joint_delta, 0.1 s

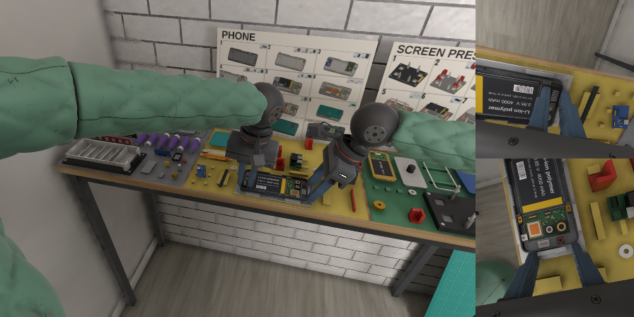R joints 94 8 -87 91 97 -71 -9, 712 290 19, -1 39 -92, 100 3 0, 46. L joints -35 122 30 112 106 -76 40, 687 454 27, 0 11 -99, -3 99 11, 14. Torso joints 443. Camera 190 362 488, 77 17 -62, 24 -97 3

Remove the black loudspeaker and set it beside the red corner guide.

R492494503499493520505499 L500491504498510504492496
